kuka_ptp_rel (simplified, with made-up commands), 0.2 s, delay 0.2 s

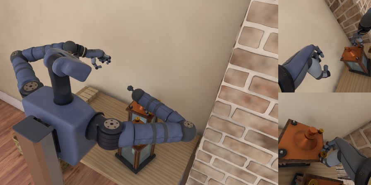R joints 83 53 -86 129 45 -96 96, 491 -205 1075, 6 -1 -100, 93 -37 6, 18, tips 14 30 124, 24 63 126, 6 64 125, -10 42 56, -22 41 51. L joints 97 66 -72 128 83 -46 27, 480 116 1282, 33 -34 -88, -62 63 -47, 18, tips 17 -24 106, 17 -70 108, 6 -44 74, -10 -40 66, -21 -39 60. Torso joints 782. Base. Camera -450 -607 1994, 71 36 -61, 51 -86 7

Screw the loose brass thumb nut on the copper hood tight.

R: PTP_REL {A1 -0.03, A2 -0.25, A3 0.16, A4 -0.28, A5 0.30, A6 -0.09, A7 0.05}
R: GRIP(2.9)
R: SET_thumb({thumb_x -0.8, thumb_y -1.1, thumb_z 0.5})
L: PTP_REL {A1 -0.07, A2 0.12, A3 0.00, A4 -0.07, A5 0.16, A6 0.11, A7 -0.23}
L: GRIP(18.0)
